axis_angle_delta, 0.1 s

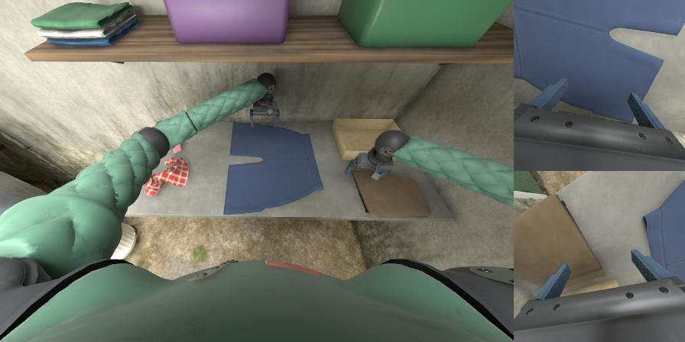R 539 -453 959, 9 -8 -99, 22 97 -5, 110. L 836 -41 980, 0 0 -100, 0 100 0, 110. Base. Head 0 55. Camera 135 -6 1572, 57 0 -82, 0 -100 0

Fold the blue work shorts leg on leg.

right position: 0.6 2.8 1.0; rotation: 0.33 0.46 0.83 4.6
left position: 0.0 0.0 0.0
base: 0.0 0.0 0.0
head: 0.2 0.0
